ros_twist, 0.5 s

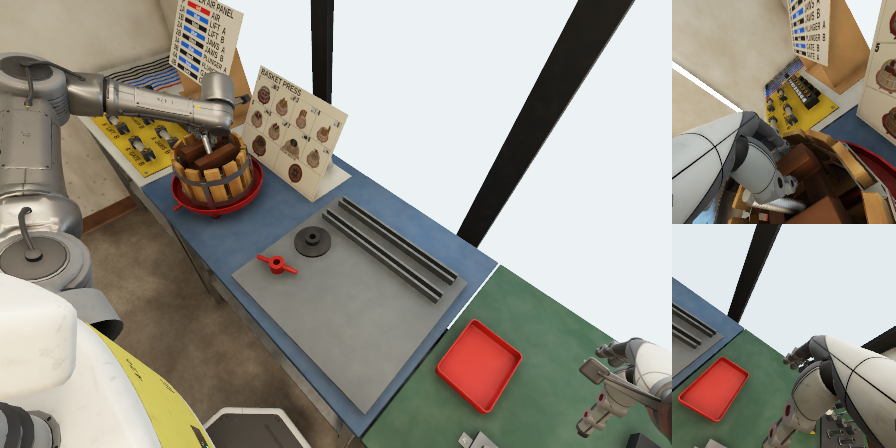R 558 -359 305, 0 0 -100, 100 0 0, 104, tips 9 -10 133, 25 112 135, 7 113 135, -11 113 131. L 521 675 175, -12 6 -99, 9 -99 -7, 24, tips 15 -29 134, 25 -69 135, 7 -70 135, -11 -47 60. Base. Camera 211 -175 782, 47 44 -77, 71 -70 3

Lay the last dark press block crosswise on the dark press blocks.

right_twist: {linear: {x: 0.000, y: 0.000, z: 0.000}, angular: {x: 0.00, y: 0.00, z: 0.00}}
right_gripper: {position: 0.104}
right_thumb: {thumb_x: 0.000, thumb_y: 0.000, thumb_z: 0.000}
right_index: {index_x: 0.000, index_y: 0.000, index_z: 0.000}
right_middle: {middle_x: 0.000, middle_y: 0.000, middle_z: 0.000}
right_ring: {ring_x: 0.000, ring_y: 0.000, ring_z: 0.000}
left_twist: {linear: {x: 0.000, y: 0.001, z: -0.007}, angular: {x: -0.01, y: 0.01, z: 0.00}}
left_gripper: {position: 0.010}
left_thumb: {thumb_x: 0.000, thumb_y: 0.000, thumb_z: 0.000}
left_index: {index_x: 0.000, index_y: 0.000, index_z: 0.000}
left_middle: {middle_x: 0.000, middle_y: 0.000, middle_z: 0.000}
left_ring: {ring_x: 0.000, ring_y: 0.000, ring_z: 0.000}
cmd_vel: {linear: {x: 0.000, y: 0.000}, angular: {z: 0.000}}
